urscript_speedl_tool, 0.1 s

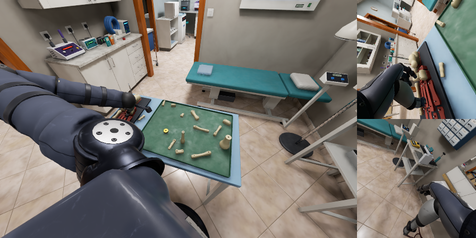R 570 306 -248, 0 100 0, 87 0 49, 96, tips 15 -12 123, 21 106 124, 4 106 125, -13 107 122, -28 104 102. L -297 494 512, -48 87 5, -3 4 -100, 38, tips 15 -10 124, 15 -83 125, 6 -43 74, -10 -40 66, -22 -39 59. Base. Head 51 48. Camera 590, 0 74 67, 100 0 0

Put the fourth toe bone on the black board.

speedl(in_tool([0.000, 0.000, 0.000, 0.00, 0.00, 0.00]), a=5) # right
rq_move(0) # right
set_thumb([0.000, 0.000, 0.000]) # right
set_index([0.000, 0.000, 0.000]) # right
set_middle([0.000, 0.000, 0.000]) # right
set_ring([0.000, 0.000, 0.000]) # right
set_little([0.000, 0.000, 0.000]) # right
speedl(in_tool([0.098, -0.053, 0.005, 0.53, -0.37, 0.85]), a=5) # left
rq_move(153) # left
set_thumb([0.000, 0.000, 0.000]) # left
set_index([0.000, 0.000, 0.000]) # left
set_middle([0.000, 0.000, 0.000]) # left
set_ring([0.000, 0.000, 0.000]) # left
set_little([0.000, 0.000, 0.000]) # left
set_base([0.000, 0.000, 0.00])
set_head([0.00, 0.00])
